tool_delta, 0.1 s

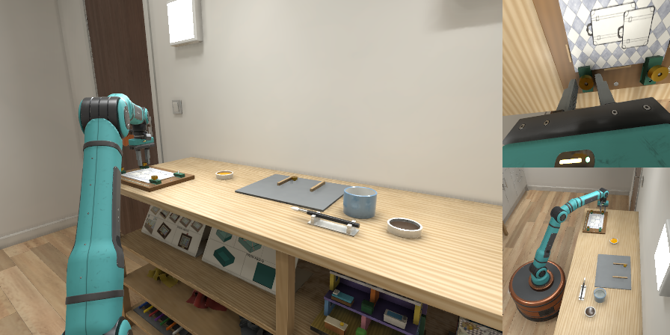R -535 291 1372, 1 100 0, -55 0 -83, 33. Base. Camera 1180, 0 23 97, 100 2 0

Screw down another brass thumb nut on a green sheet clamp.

R500500501499500499467 B500500500
